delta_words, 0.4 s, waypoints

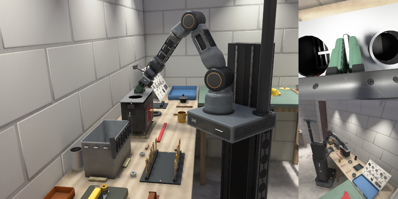R -83 345 1537, -63 76 13, 19 0 98, 8. Base. Camera 594, -1 26 97, 100 4 0

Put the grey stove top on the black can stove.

R right 1 down 9 near 1 tipaway 0 close 7
